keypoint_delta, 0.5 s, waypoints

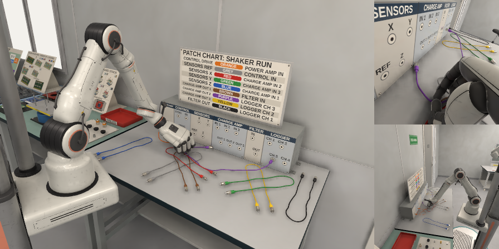R 9 695 1220, 21 93 30, 88 -5 -48, 0, tips 24 58 156, 27 74 158, 9 62 93, -14 58 83, -30 58 75. Base. Camera 705, 1 41 91, 100 -3 0

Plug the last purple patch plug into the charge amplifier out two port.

R457500461486502505496501506t502516491i503483489m500503496r500502497l499502497 B500500500
